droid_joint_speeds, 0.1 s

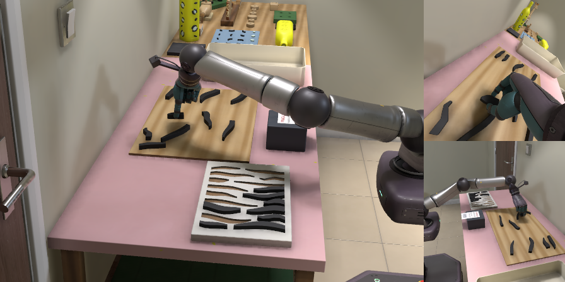R joints -25 73 -88 51 49 71 61, 737 -124 59, 17 2 -98, 13 -99 0, 10, tips 15 29 124, 15 62 126, 6 45 63, -10 43 56, -22 42 51. Torso joints 468. Base. Camera 428 1575 774, 11 -90 -42, -99 -13 2

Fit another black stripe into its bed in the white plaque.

[-0.34, -0.26, 0.18, 0.59, 0.12, -0.50, -0.85, 1.00, 0.000, 0.000, 0.000, 0.000, 0.000, 0.000, 0.000, 0.000, 0.000, 0.000, 0.000, 0.000, 0.000, 0.000, 0.000, 0.000, 0.000, 0.000, 0.00]
